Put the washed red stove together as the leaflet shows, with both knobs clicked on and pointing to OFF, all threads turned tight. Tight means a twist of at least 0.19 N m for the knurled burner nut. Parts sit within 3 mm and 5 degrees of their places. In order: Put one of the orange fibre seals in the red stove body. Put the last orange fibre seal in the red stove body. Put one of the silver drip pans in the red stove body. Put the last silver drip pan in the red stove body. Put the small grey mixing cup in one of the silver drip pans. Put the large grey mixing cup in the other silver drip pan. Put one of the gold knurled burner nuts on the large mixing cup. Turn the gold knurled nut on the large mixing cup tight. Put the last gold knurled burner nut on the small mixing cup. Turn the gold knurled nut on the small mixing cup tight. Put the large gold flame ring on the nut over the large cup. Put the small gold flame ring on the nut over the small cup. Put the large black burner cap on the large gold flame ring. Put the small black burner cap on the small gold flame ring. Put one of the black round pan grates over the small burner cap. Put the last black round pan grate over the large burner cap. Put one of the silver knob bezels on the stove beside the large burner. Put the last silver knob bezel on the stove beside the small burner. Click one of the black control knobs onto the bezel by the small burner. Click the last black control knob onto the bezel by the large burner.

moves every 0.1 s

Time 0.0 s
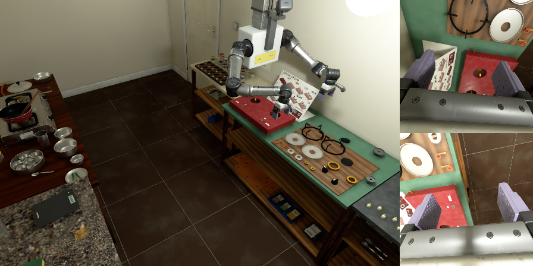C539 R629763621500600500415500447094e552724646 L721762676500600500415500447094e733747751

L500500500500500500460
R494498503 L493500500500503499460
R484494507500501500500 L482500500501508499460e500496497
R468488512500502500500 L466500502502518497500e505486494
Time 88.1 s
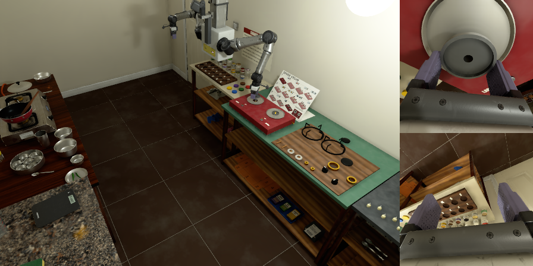C539 R425761982500600500475500597094e490715999 L616821775500600499456499410076e637700801

L500522500e506522494
L500514500
L500507500
hold
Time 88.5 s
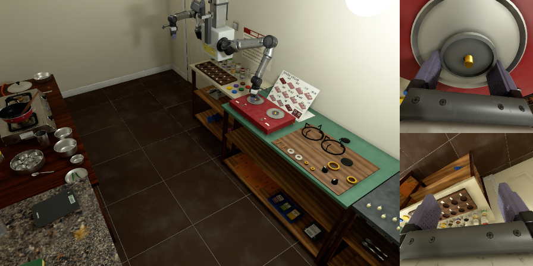C539 R425761982500600500475500597094e490714999 L616828775500600499455499410076e638707799

hold
L500500500
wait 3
L500500500500500500510
L500500500500500500509
hold
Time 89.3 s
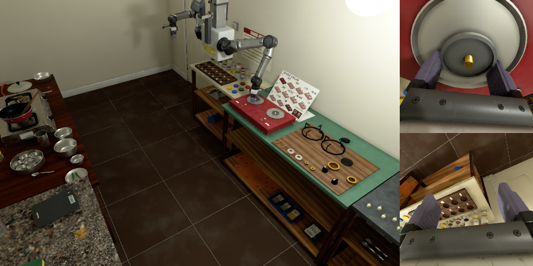C539 R425761982500600500475500597094e490714999 L616828775500600499456499410076e638707799

hold
hold
L500494499
L501486497
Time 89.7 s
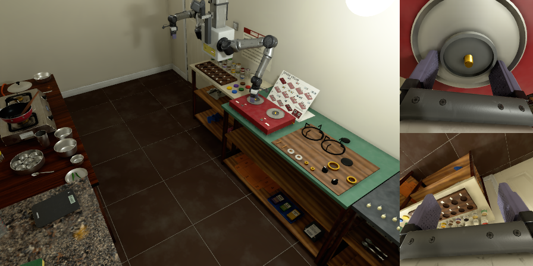C539 R425761982500600500475500597094e490714999 L616828775500600499455499410085e638706799

L506482485
L511482470500501500500e491486494
L516486455500503500500e497497496
L518491449500503500500e503512497
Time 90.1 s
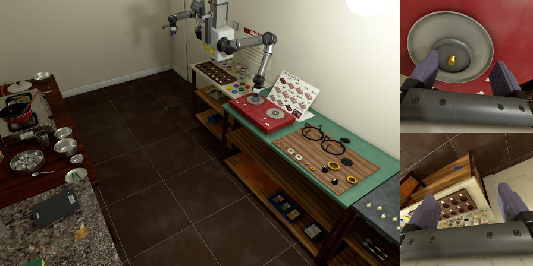C539 R425761982500600500475500597094e490714999 L620820763500600499454500411085e635701798

L519495446500503500500
L519496446500504500500
L519496447500504500500
L518497450500503500500
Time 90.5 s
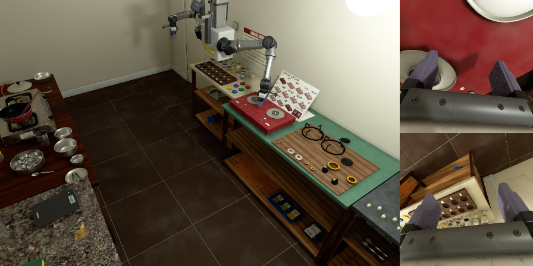C539 R425761982500600500475500597094e490714999 L628818741500600500450500414085e637710794

L515497460500502500500
L510498472
L506499486
L502500495
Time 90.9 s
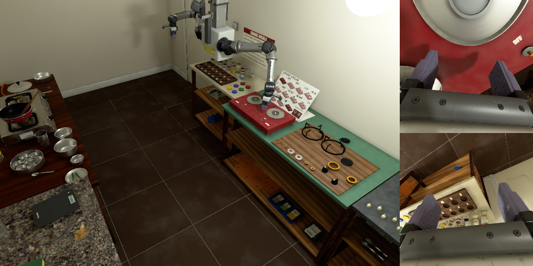C539 R425761982500600500475500597094e490714999 L633817728499600500448500415085e636716789

hold
hold
B500501500
B500505499
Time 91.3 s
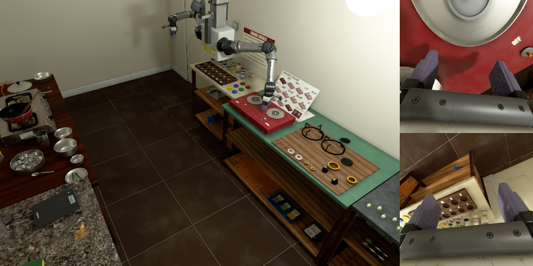C539 R425761982500600500475500597094e490714999 L633817728500600500448500415085e636716789

B500512498
B500519497
B500527496
B500534495
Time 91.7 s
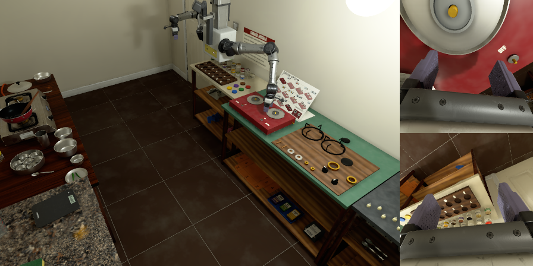C539 R430761976500600500476500597094e495714999 L636817720500600500447500415085e639716782

B499540494
B499546493
B499551491
B499557491
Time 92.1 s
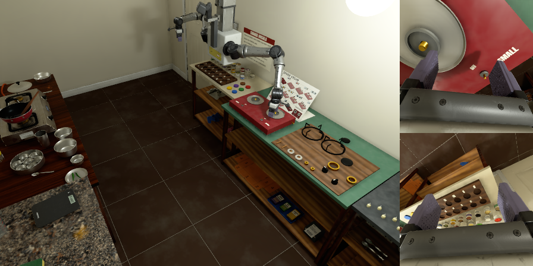C539 R443761961500600500478500598094e508714999 L643817701500600500445500416085e646716764

B498561490
B497565490
B497568489
B496571489
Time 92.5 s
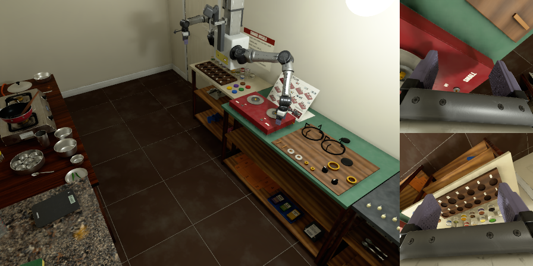C539 R460761941500600500481500598094e526714989 L652817675500600500443500418085e657716739

B495573488
B495575488
B494575488
B493575488
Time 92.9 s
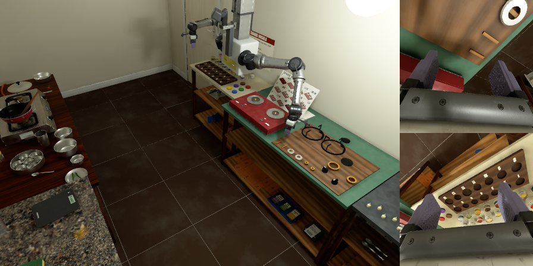C539 R478761921500600500484500599094e547714964 L661817648500600500440500420085e670716709

B493574488
B493572489
B492570489
B491567489
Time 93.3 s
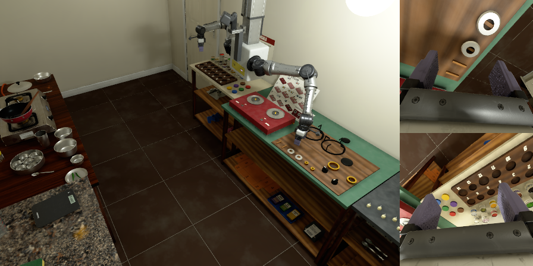C539 R497761898500600500487500599094e568714939 L672817620500600500438500422085e682716680

B491563490
B492558491
B493553491
B493548492
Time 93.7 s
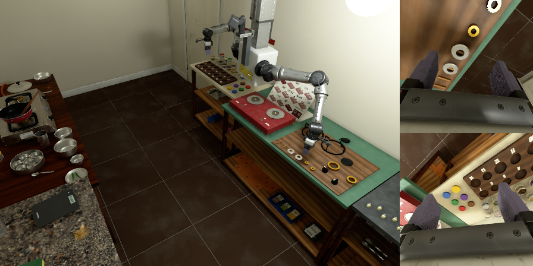C539 R515761877500600500490500600094e585714918 L681817594500600500435500424085e692716656

B493543493
B494537494
B495530495
B495523497
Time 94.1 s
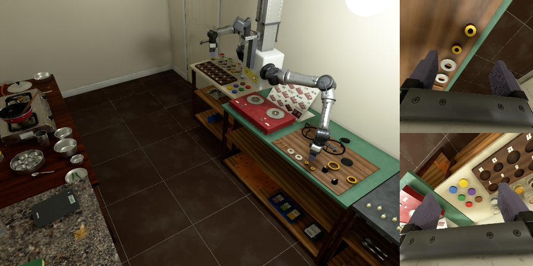C539 R525761866500600500492500600094e597714905 L686817580500600500434500425085e698716641

B497516498
B499509498
hold
hold
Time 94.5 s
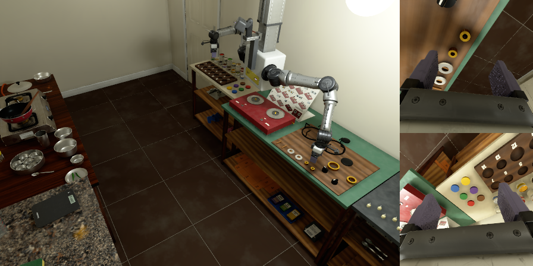C539 R527761863500600500492500600094e600714901 L687817577500600500434500425085e700716637

hold
hold
hold
L501512499500500500460
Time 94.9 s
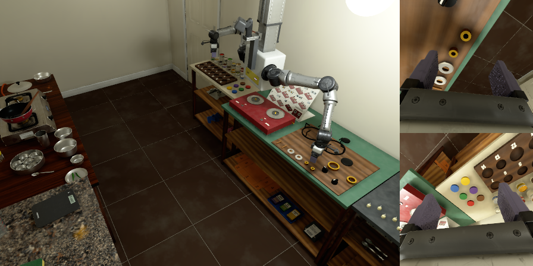C539 R527761864500600500492500600094e600714901 L687817577500600500434500425085e700716637

L502525499500500500460
L501535499500500500460
L502539499
L501540499500500500464
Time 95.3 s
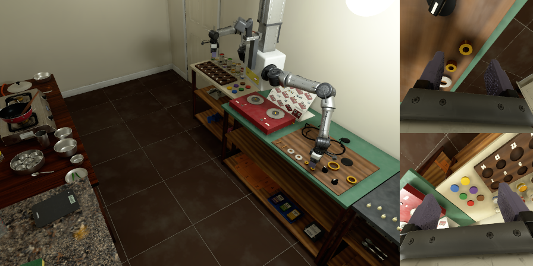C539 R527761864500600500492500600094e600714901 L688832577500600500434500425062e697724632

L501537500
L500527500
L501517500
L501507500
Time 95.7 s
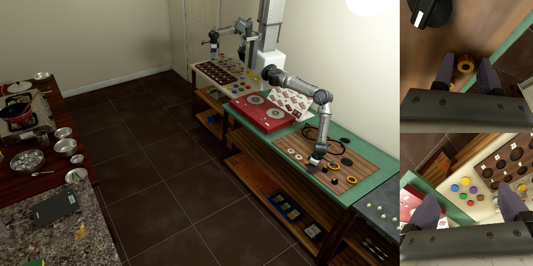C539 R527761864500600500492500600094e600714901 L687842577499600500434500425040e693732628

hold
L500500500
hold
hold
hold
L500500500500500500480
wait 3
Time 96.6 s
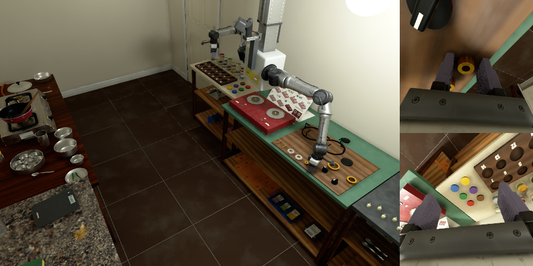C539 R527761864500600500492500600094e600714901 L688843577500600500434500425035e692733627

hold
hold
hold
hold
L500495500500500500495
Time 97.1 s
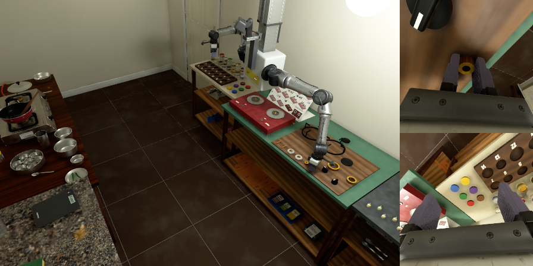C539 R527761864500600500492500600094e600714901 L688843577500600500434500425024e692733627

L500487501
L499478510500498499500
L497472524500494500500
L495470539500489500500
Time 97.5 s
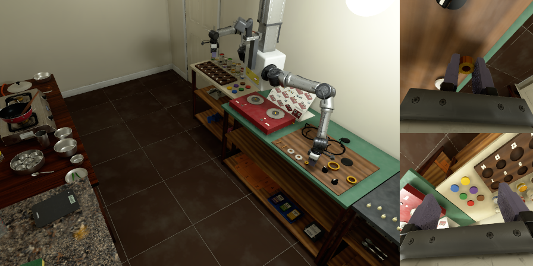C539 R527761864500600500492500600094e600714901 L687833583500600500438500421024e696724631

L493472550500484500500
L492474556500481500500e503453518
L492476558500479500500e498456516
L492477558501479500500e490456512
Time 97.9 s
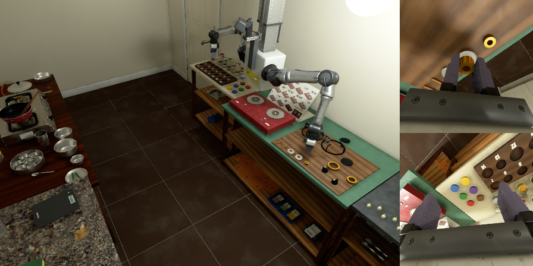C539 R527761864500600500492500600094e600714901 L684822606501600499462500408024e697704638

L492478556501481501500
L493481548501485501500
L495486535500490500500
L497492522500495500500
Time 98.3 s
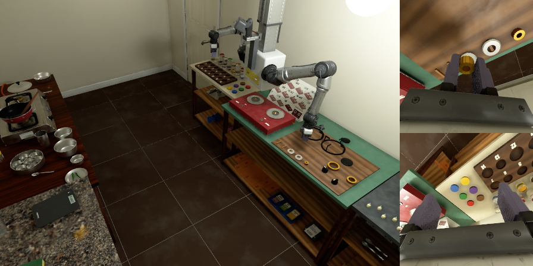C539 R527761864500600500492500600094e600715901 L681815623501600500479500402024e688689639

hold
hold
hold
L500500500
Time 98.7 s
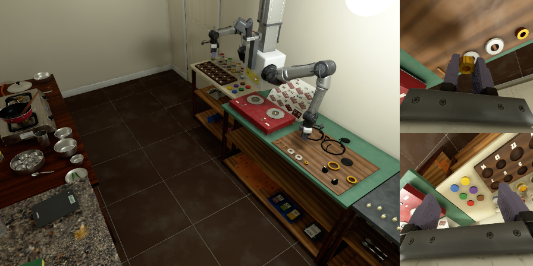C539 R527761864500600500492500600094e600715901 L681815625500600500480500402024e687688639

hold
hold
B500498500
B501493501
B503487502
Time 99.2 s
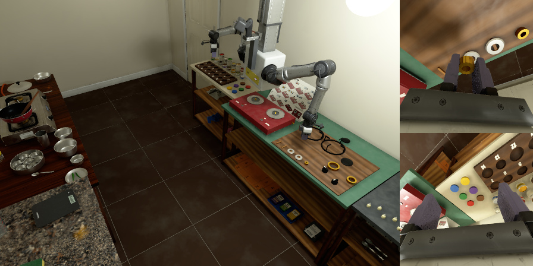C539 R527761864500600500492500600094e599715902 L680814626500600500480500402024e687688640

B504479503
B505472505
B506465506
B507459507
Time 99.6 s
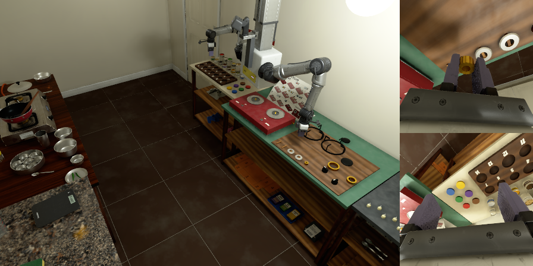C539 R519761873500600500491500600094e591715911 L676814636500600500482500402024e683688651

B508453507
B509448508
B509443509
B509438510
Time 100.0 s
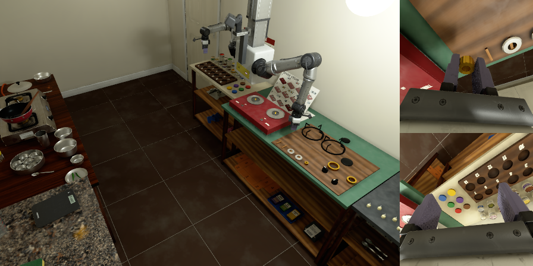C539 R507761887500600500489500599094e577715929 L669814653500600500483500401024e674688671

B510434510
B510431511
B509429511
B509427512
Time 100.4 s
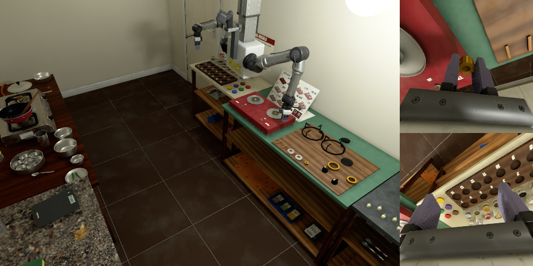C539 R489761908500600500486500599094e557715953 L658815679500600500487500401024e662688698

B509426512
B508425512
B507426511
B506427511
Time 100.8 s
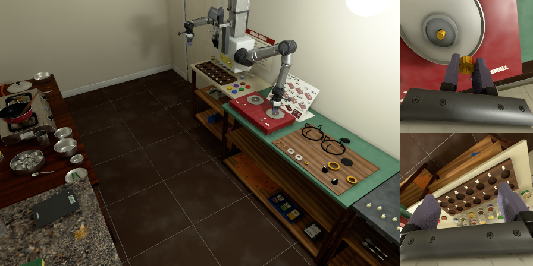C539 R469761931500600500482500598094e536715978 L646815708500600500490500401024e650688727

B506429511
B505431511
B504434511
B504439510
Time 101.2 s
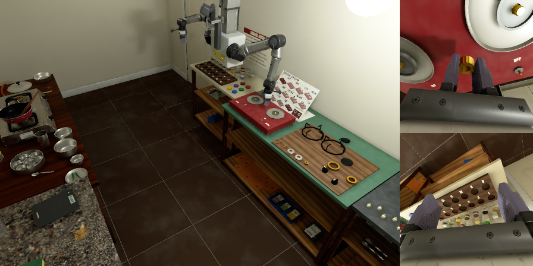C539 R448761956500600500479500598094e516715999 L633815739500600500494500400024e638688754

B503443509
B502448508
B501454507
B501461506
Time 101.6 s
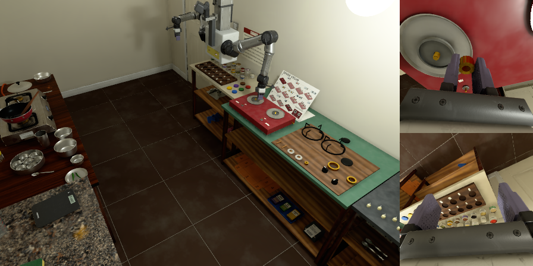C539 R434761972500600500477500597094e501715999 L624815761500600500496500400024e629688775

B501467505
B501473504
B500480503
B500488502
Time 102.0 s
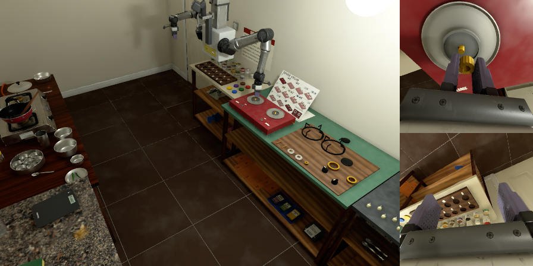C539 R427761981500600500475500597094e493715999 L619815771500600500497500400024e624688787

hold
hold
hold
hold
